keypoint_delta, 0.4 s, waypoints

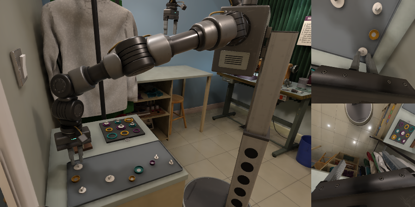R 89 15 1168, 0 100 0, -52 0 -86, 110. L -279 460 540, -1 100 0, -85 0 -52, 18. Base. Camera 504, 1 38 92, 100 -3 0

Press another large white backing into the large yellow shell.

R499501501500499500500499500 L500522502500499500501499500
